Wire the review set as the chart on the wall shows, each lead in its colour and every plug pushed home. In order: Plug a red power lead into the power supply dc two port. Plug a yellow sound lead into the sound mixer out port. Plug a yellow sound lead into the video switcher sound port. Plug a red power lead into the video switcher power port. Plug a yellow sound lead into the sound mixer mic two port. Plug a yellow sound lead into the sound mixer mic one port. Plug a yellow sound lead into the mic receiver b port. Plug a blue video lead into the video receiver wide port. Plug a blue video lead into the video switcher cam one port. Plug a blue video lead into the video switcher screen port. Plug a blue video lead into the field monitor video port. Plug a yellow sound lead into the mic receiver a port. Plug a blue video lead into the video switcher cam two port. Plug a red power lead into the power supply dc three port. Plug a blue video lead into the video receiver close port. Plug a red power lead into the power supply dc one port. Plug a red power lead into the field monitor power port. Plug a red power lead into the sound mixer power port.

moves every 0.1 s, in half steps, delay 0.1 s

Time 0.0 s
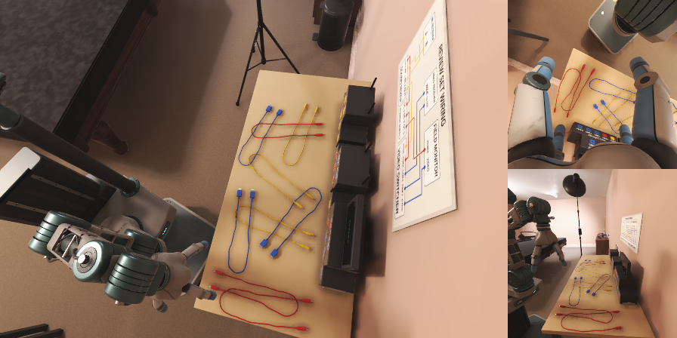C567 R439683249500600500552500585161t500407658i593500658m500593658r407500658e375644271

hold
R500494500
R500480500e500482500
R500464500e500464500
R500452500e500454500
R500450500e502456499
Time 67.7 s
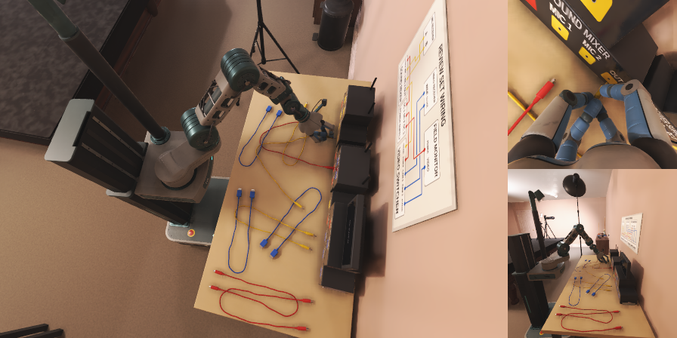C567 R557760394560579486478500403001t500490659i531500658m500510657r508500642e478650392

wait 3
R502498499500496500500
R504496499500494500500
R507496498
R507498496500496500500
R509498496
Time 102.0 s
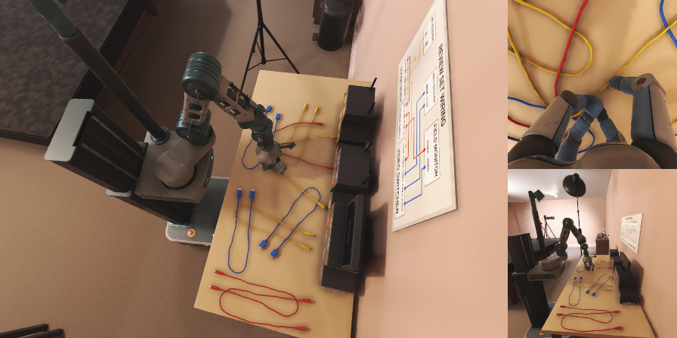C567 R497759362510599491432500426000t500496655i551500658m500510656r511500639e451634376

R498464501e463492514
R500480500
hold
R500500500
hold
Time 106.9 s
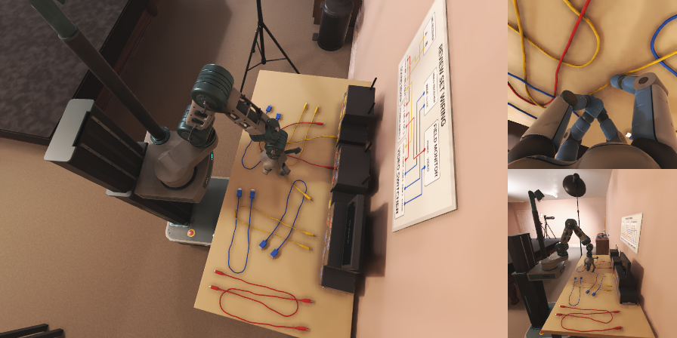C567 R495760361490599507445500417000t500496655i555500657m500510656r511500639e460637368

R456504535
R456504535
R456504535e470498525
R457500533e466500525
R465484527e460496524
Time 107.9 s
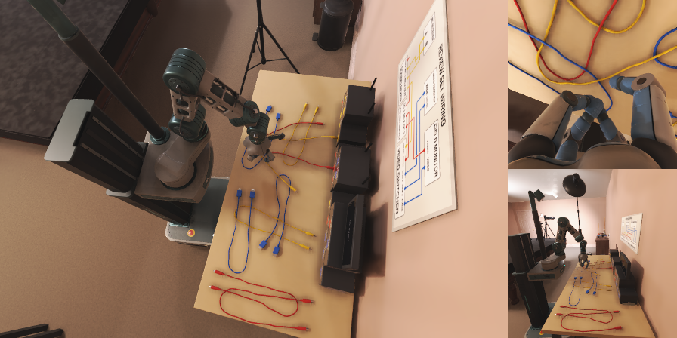C567 R481752372489599507445500416000t500496655i552500658m500510656r511500639e442633377

hold
hold
R509494490500502500500
R521486479498504499500
R538478463497506497500
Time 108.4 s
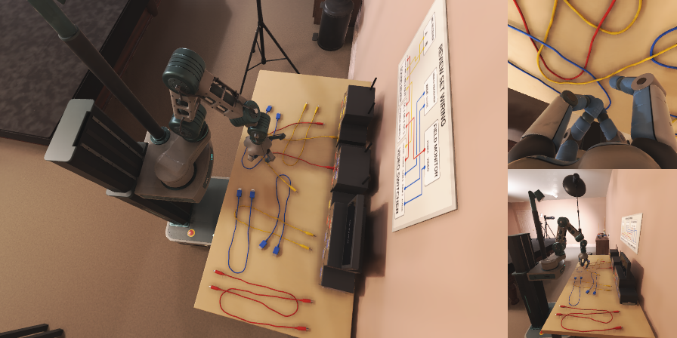C567 R483751370489599507444500417000t500496655i552500658m500510656r511500639e443633377

R552474449497508497500
R567474434497510495500
R579480421495512494500
R585494416493514494500
R582510418494514492500
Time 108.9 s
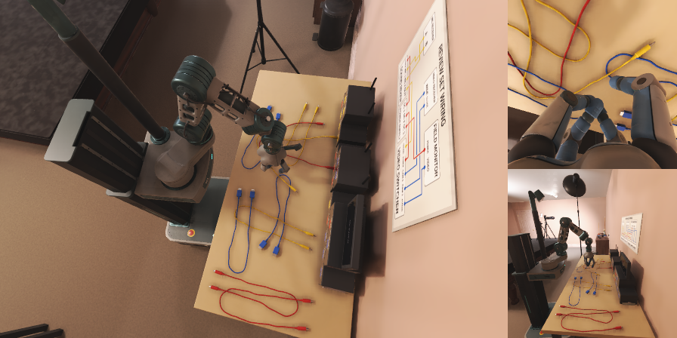C567 R501746352493600504436499423000t500496655i552500658m500510656r511500639e453635369

R574522426496512493500
R562524439496510493500
R544520457
R529514473497504497500
R515508486
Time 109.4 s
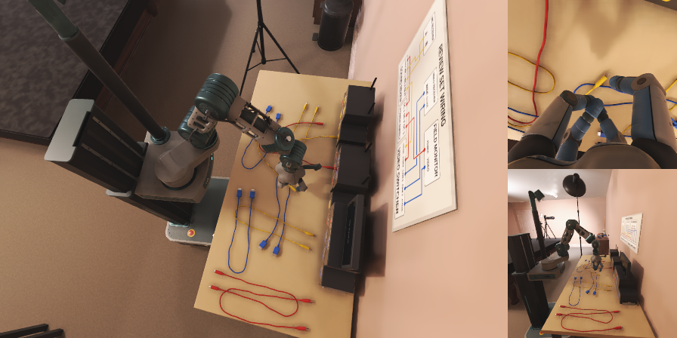C567 R516751338498600502430499428000t500496655i552500658m500510656r511500639e466640359

hold
R500500500501500498500
hold
hold
Rt500502496i493500500m500506502
Rt500492501
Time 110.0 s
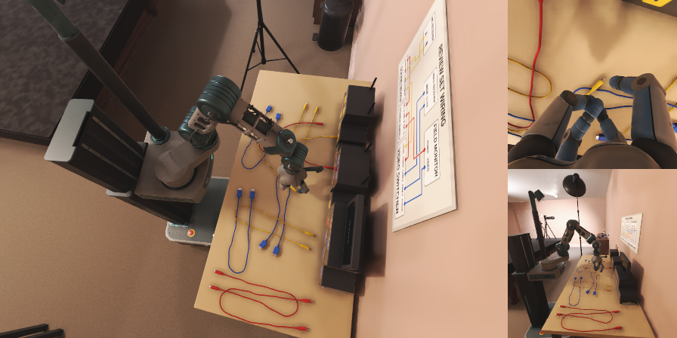C567 R516751337499600501430500429000t500496655i552500658m500510656r511500639e466640359

Rt500490503
Rt500491503
hold
hold
hold
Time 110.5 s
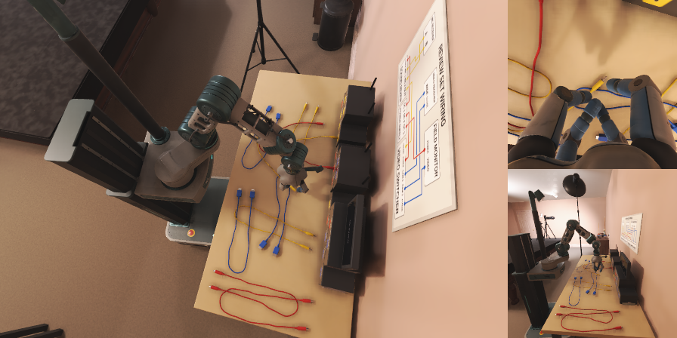C567 R516751337499600501430500429012t500485657i546500658m500515657r507500643e466640359

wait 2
R498514501
R495528503
R494536505
R494536505500498500500
R497528503
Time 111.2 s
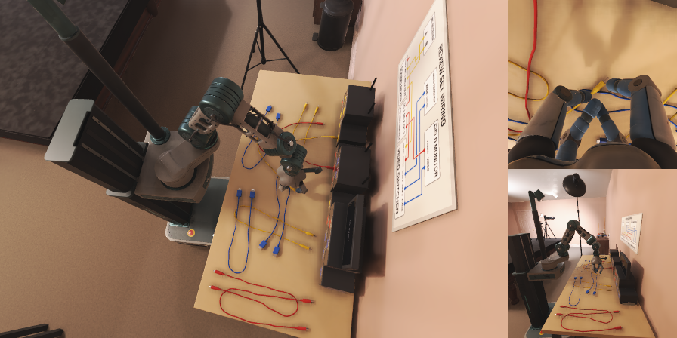C567 R516757338498600501430500429012t500485657i545500658m500515657r507500643e469642358

R500520500
R501514498
R501512498
R502508499
R501506498
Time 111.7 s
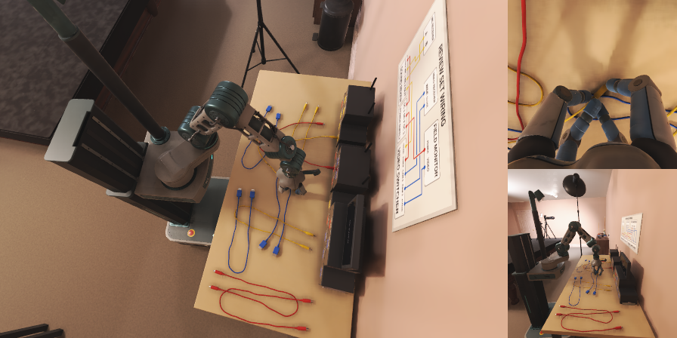C567 R515761338498600501431500428012t500485657i545500658m500515657r507500643e471644357

R500504500i499500499e499504502
Re496506505
hold
hold
Ri500500501
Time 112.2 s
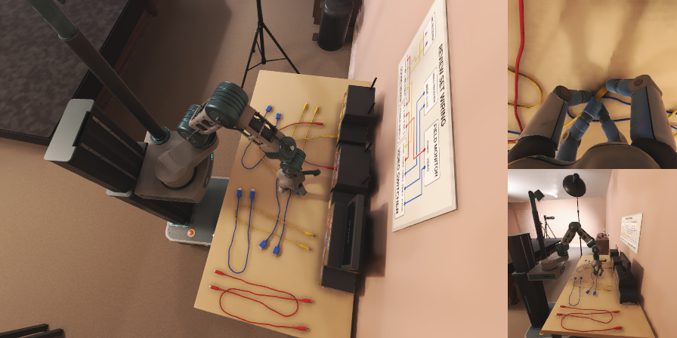C567 R516762338499600501431500428012t500485657i545500657m500515657r507500643e471645357

Ri501500501
hold
Ri501500501
R500502500
hold
hold
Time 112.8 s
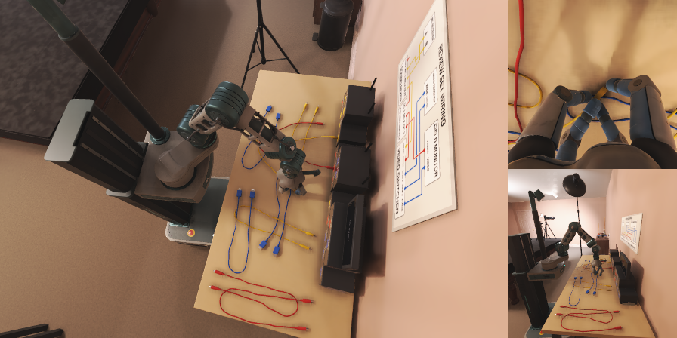C567 R516762338499600501431500428012t500485657i545500658m500515657r507500643e471645358

Rt500505500i500500499m500496499
Rr499500500
Rt500505500m500495499
Ri500500499m500495499
Rt500504500
Rt500506500m500495499
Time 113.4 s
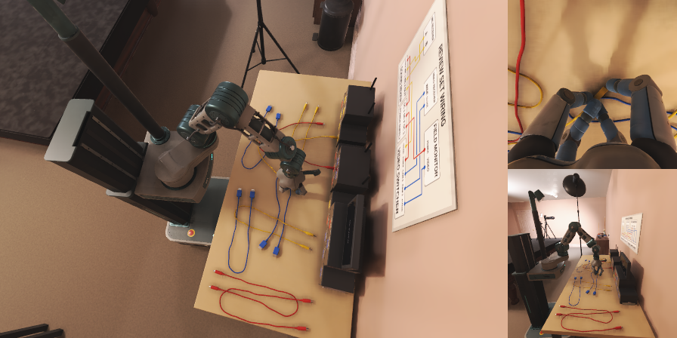C567 R516762338499600501431500428004t500489658i545500657m500512657r507500643e471645358

Rt500506499i500500501m500494498
Rt500507497m500492496
Rt500507496
Rt500503497
hold
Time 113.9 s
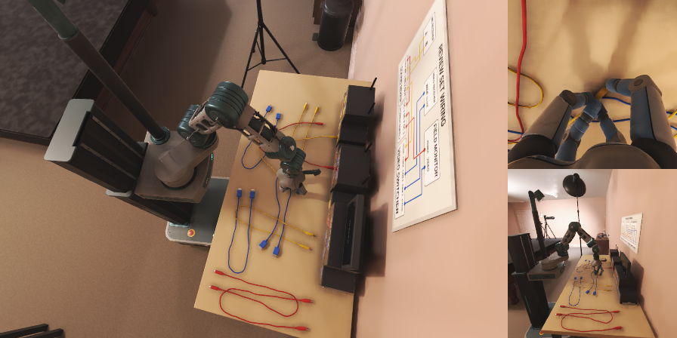C567 R516762338499600502431500428003t500490659i545500658m500512658r507500643e471645358

hold
R499498498
R499492498
R500478500
R500466500
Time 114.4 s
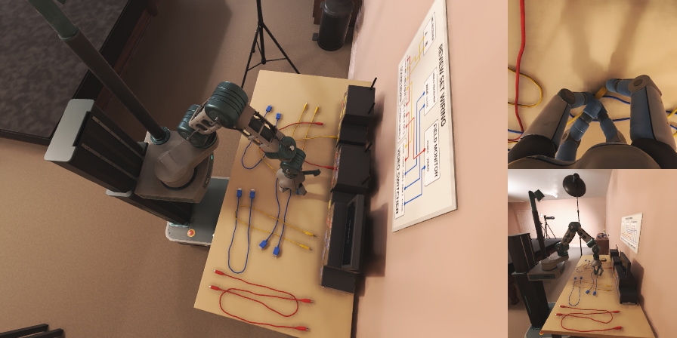C567 R515761338499600502431500428003t500489658i545500658m500511657r507500643e469644358

R500466500
R500474500
R500486500
hold
hold
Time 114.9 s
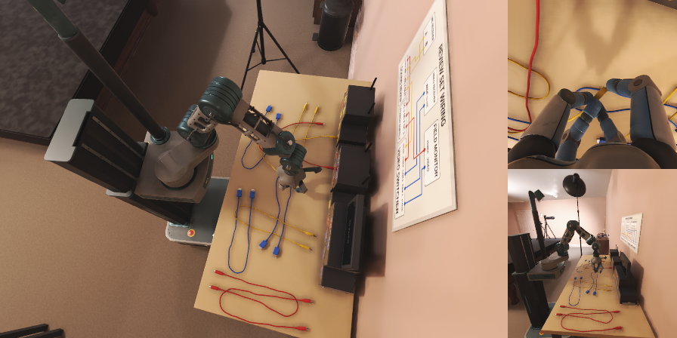C567 R515754338499600501431500428003t500489658i545500658m500511657r507500643e467642359

Rt500502499i495500500m500492496
Rt500503499i496500501
Rt500504498i496500500
Rt500506497i495500500
Rt500507496i495500500
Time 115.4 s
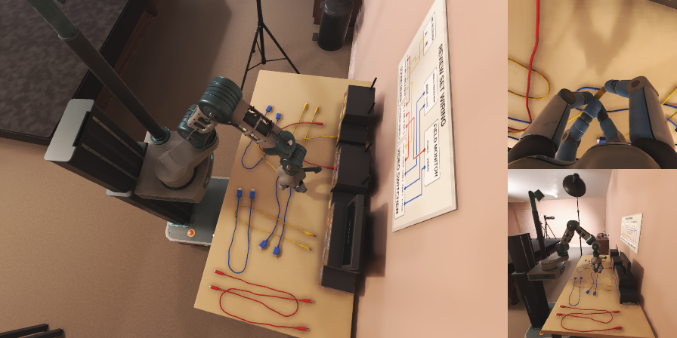C567 R515754338499600501431500428003t500489658i541500658m500511657r507500643e467642359

Rt500508496i496500501
Rt500509496i496500501
hold
hold
hold
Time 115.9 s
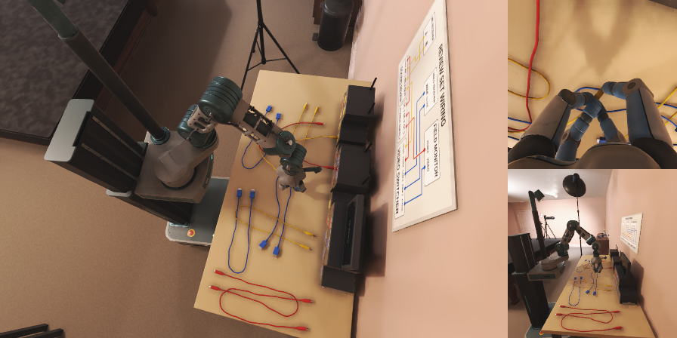C567 R515754338498600501431500428002t500490658i536500659m500511658r507500643e467642359

R506494495497496495500
R510488488495490488500
R519480478494482477500
R525476472491474468500
R534478462485468460500
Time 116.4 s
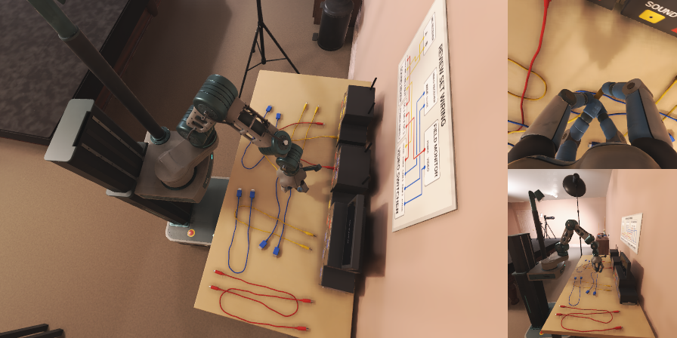C567 R520751334514599497441506420002t500490658i536500659m500511658r507500643e462639360

R537486459479464456500
R540500455476464455500
R541514454476464455500
R541530460476470462500
R539540466479478471500
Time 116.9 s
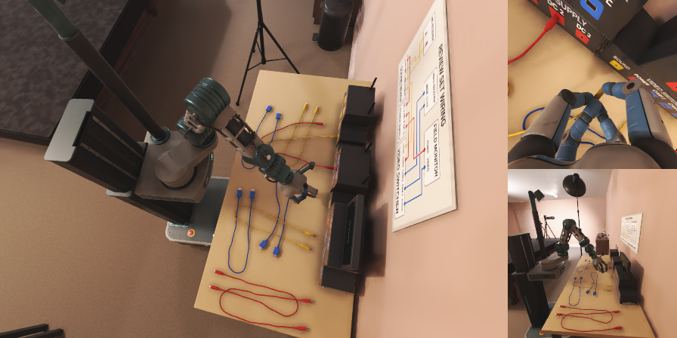C567 R531752322551585489471505404002t500490658i536500659m500511658r507500643e460640354

R533540478485486481500
R525536484491492487500
R519528491
R512520495
R506510500
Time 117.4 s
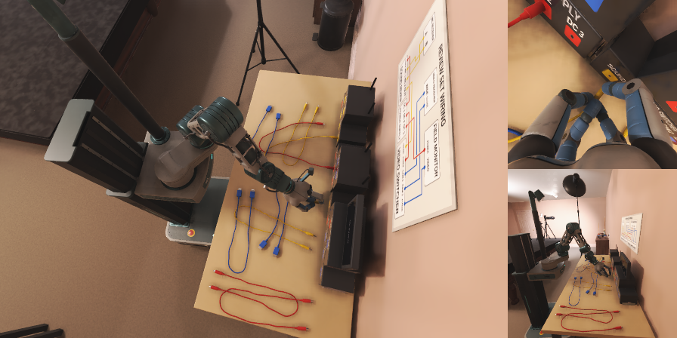C567 R538760319560579487478500402002t500490658i536500659m500511658r507500643e467647346

hold
hold
hold
Rt500500499i495500498
Rt500501499
Rt500502498
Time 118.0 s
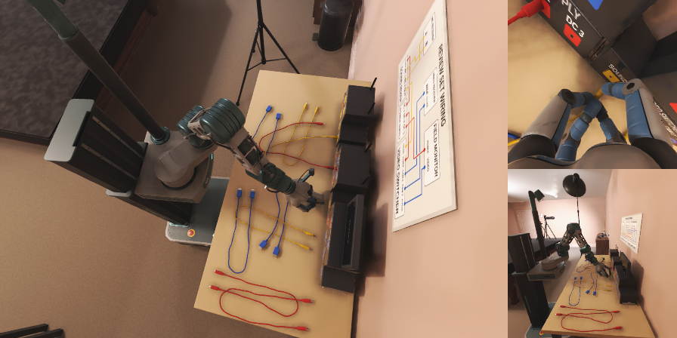C567 R538760319560579487478500402003t500489658i533500658m500511657r507500643e468647346

Rt500504497
Rt500506497m500492496
Rt500507497
hold
hold
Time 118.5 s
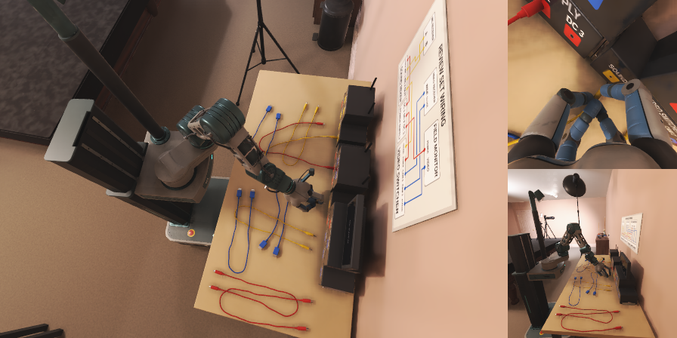C567 R538760319560579487478500402002t500489658i532500657m500511657r507500643e468647346

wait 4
R504500499500498500500
R509500498500496500500
R514500496500496500500
R516500496500496500500
R513500498
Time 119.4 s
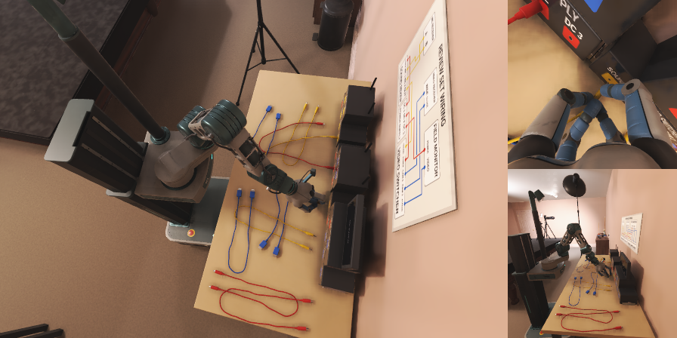C567 R541760318560579488481500402002t500489658i532500657m500511657r507500643e469648345

R509498496
R507500498
R506500500
Rt500501500i499500500m500493497
Rt500502500i498500501m500492496
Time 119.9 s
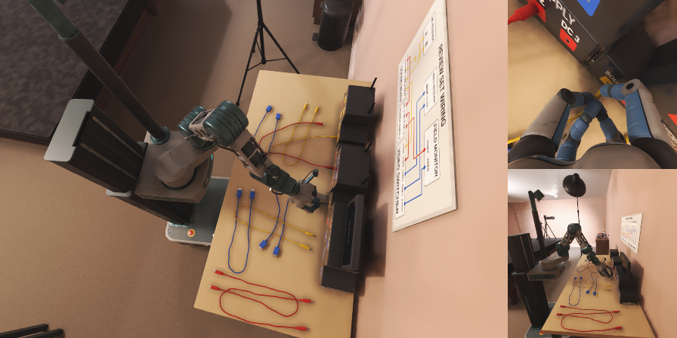C567 R542760318560579488481500402003t500489658i531500657m500511657r507500643e470648345

Rt500504499i497500500
Rt500506498m500492496
Rt500508496m500486492
R502498499499500496500t500509495i497500499m500485491
R502498499498500491500t500510494
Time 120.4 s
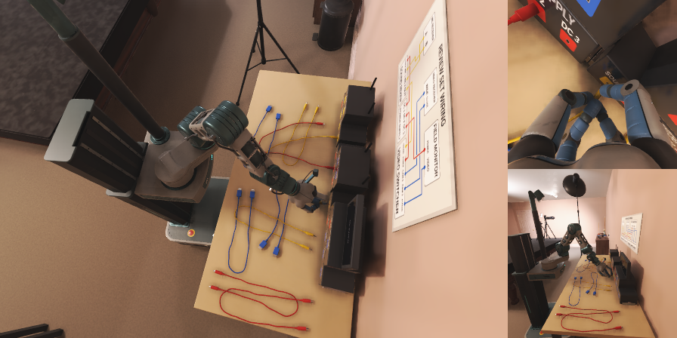C567 R542760318561578488481500402002t500490658i531500658m500510657r507500643e470649345

R502496499498500487500t500510493
R501496498497500482500t500511493r500500501e490514491
R502496499497500482500t500512493i500500499
R504496499496500484500
R507498498
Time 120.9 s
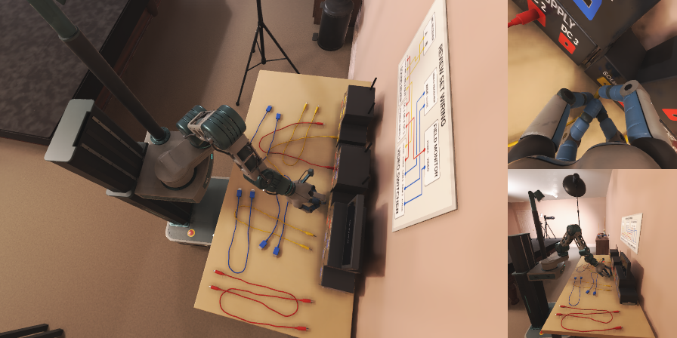C567 R542760318570570486481500402002t500490657i529500657m500510657r508500642e468651342

hold
R509496498
hold
hold
R505496497500498500500t500501501i502500501m500493497
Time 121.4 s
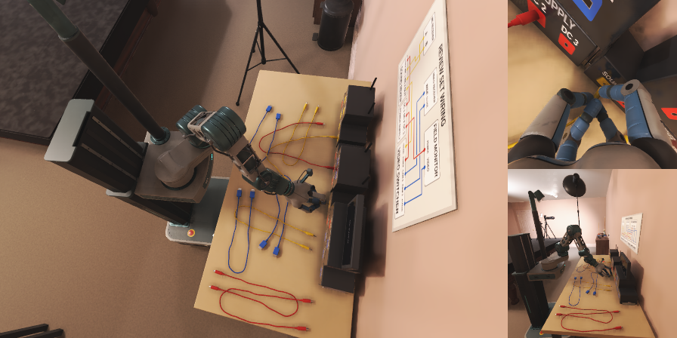C567 R542760318571569486481500402002t500490657i529500656m500510657r508500642e468651342

R501496498501498504500m500492496
R496498501501500511500t500503501
R491500502501500517500t500505498
R489502503504500516500t500508496
R489500501503500511500t500506496
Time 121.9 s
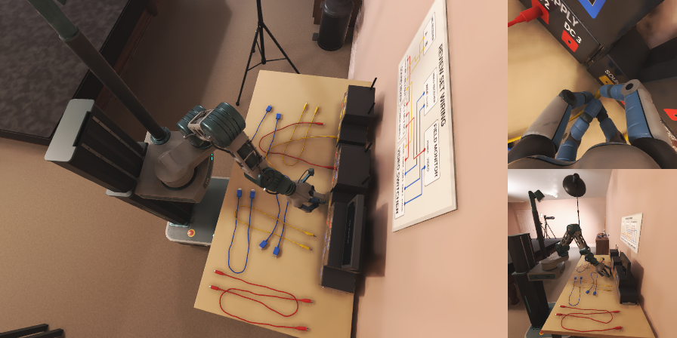C567 R540760318564576488482500402002t500489659i531500657m500510657r508500643e467649344

hold
hold
hold
hold
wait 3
R502498501501498502500
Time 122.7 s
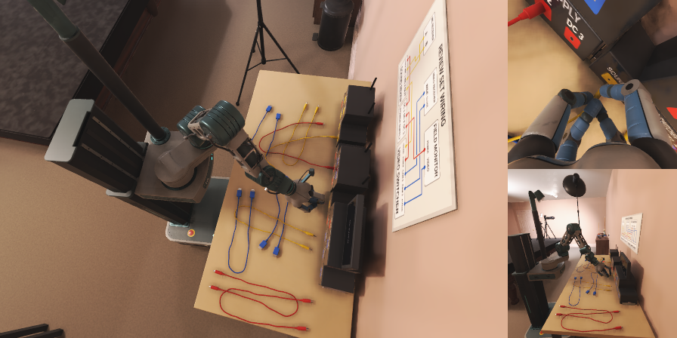C567 R539760318562578488482500402003t500489658i531500657m500511657r508500643e467648345

R504498499501494502500
R509498498499494502500
R509498496499496502500
R509498498
R507498498
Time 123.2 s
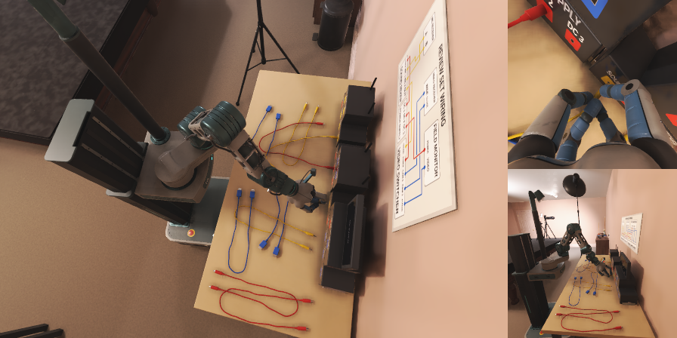C567 R541759318561579491485500401003t500489658i531500657m500511657r508500643e468648344

R505500497
R504500499
hold
hold
hold
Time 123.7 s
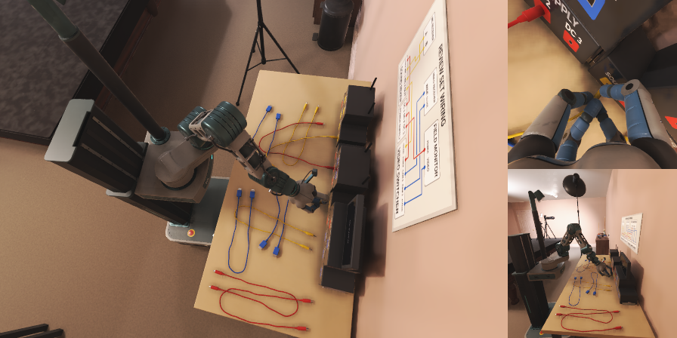C567 R542759318561579491485500401003t500489658i531500657m500511657r508500643e469648344

R501500498500498494500t500503498m500490495
R501500498498498487500t500504497m500486492
R501502498497500480500t500505496m500485491
R502502501498500479500t500507495
R504502499498500485500t500510495
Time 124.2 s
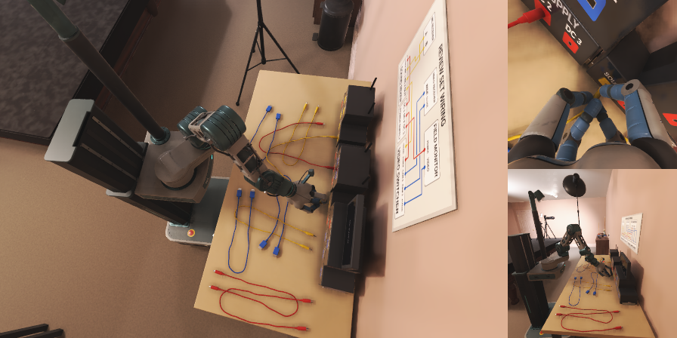C567 R542759318570571490486500401002t500488657i531500657m500509656r508500642e468651341

R507500498498500491500t500512496m500485491
hold
hold
Rt500502499m500492496
Rt500503497m500488494
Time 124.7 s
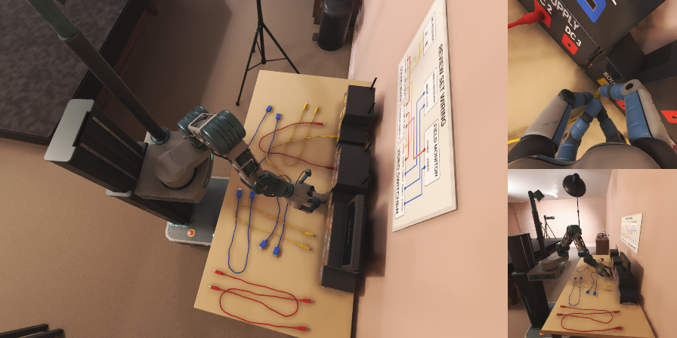C567 R542759318572569490486500401002t500489659i531500657m500510657r508500642e468652340

R507500498m500492496
R502498499501500502500t500506496
R498498499502500509500t500509495m500492495
R493498502502500515500t500510495
R487498502503500520500t500509497m500492496
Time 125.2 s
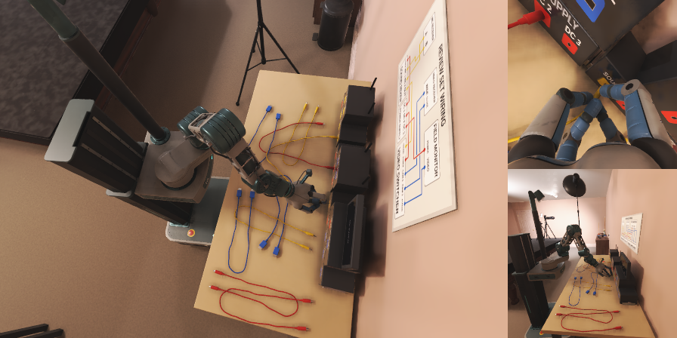C567 R541759318568573490486500401002t500489657i531500657m500510657r508500642e468650341

R485498502501500517500t500507498m500492496
R489498501500500513500
R495500503
R499500502501500502500
hold
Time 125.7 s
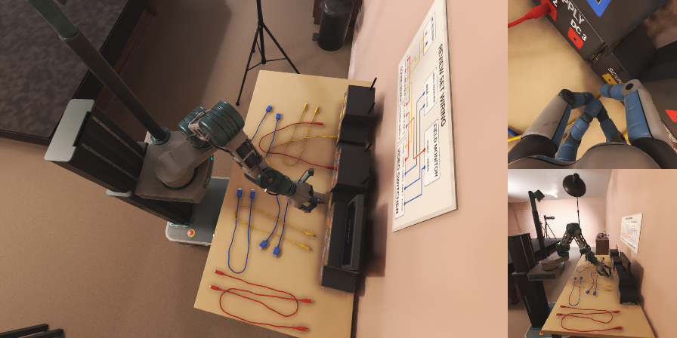C567 R539759319561579491486500401002t500490658i531500657m500511657r508500643e467647344

hold
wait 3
R502500499499502498500
R504500499499502496500
R506502500500502494500
R507500498499502496500
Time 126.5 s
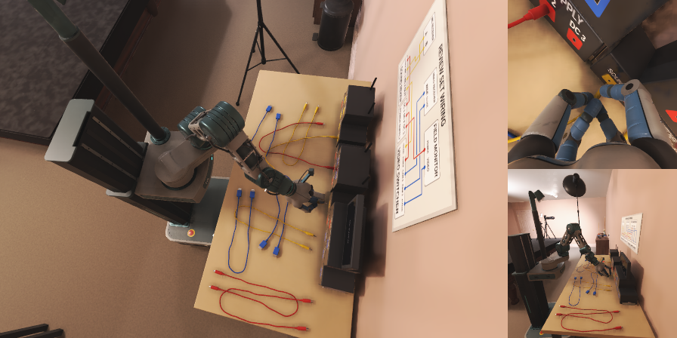C567 R540759318563577490485500401002t500490658i531500657m500511657r508500643e467648344

hold
hold
R500500500
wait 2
R504500499
R506500500501500498500
R507500498
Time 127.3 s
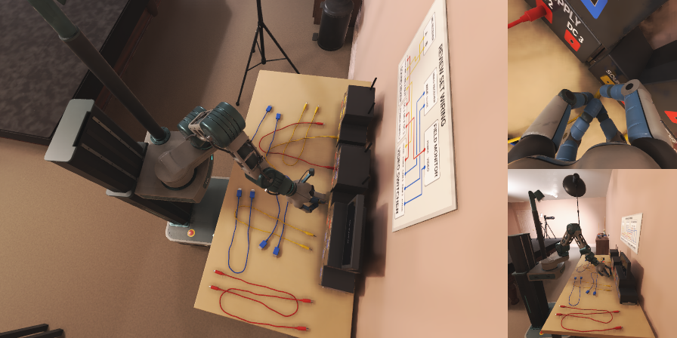C567 R541759318564576490484500401002t500490658i531500657m500511657r508500643e468648343

R507498498
R507498498
R506500500
hold
hold
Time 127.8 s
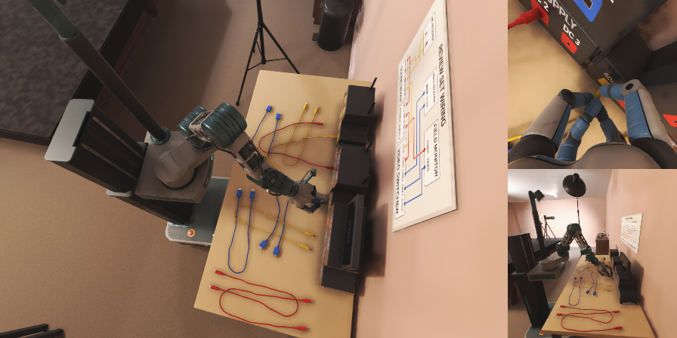C567 R542759318564576490484500401002t500490658i531500657m500511657r508500643e469649343

hold
R502500501499500496500t500501499m500489495
R500502500499500489500t500501498m500487494
R500502500498500485500t500503497m500487493
R501502498496500484500t500506496m500485491
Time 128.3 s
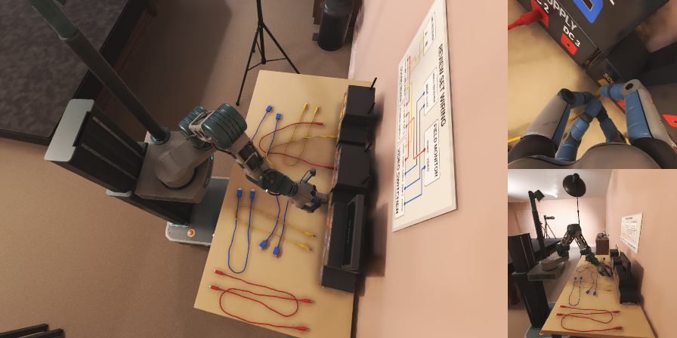C567 R543759318568573489484500401003t500488658i531500657m500509657r508500643e468650342

R502500499497500489500t500509496
R504500499t500511496
R504500499501500498500
hold
Rt500503498m500493496
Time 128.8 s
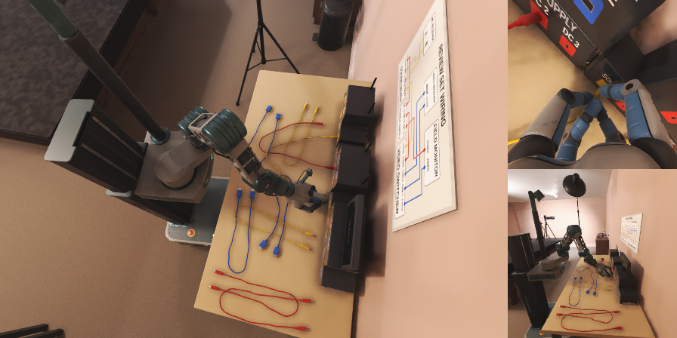C567 R543759318572568488484500401002t500489658i531500657m500509657r509500642e468651340

Rt500504498m500489494
Rt500506497m500486492
R507500498t500508496
R514500496t500510495m500485491
R516498496t500512494
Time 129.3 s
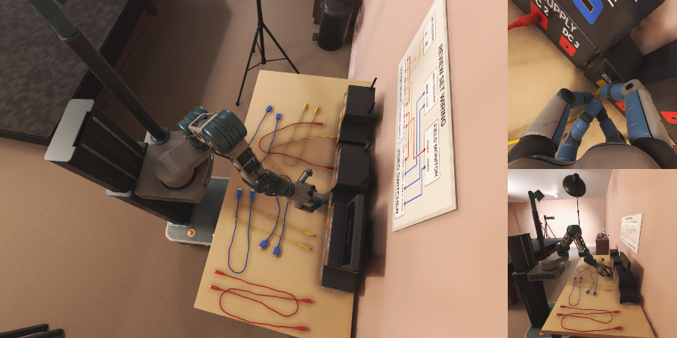C567 R543759318572568489484500401002t500488658i531500657m500509656r509500642e469652340

R516500496
R520498497
R522498496t500502499m500494497
R522496496t500503499m500491496
R520498495t500504498m500488495
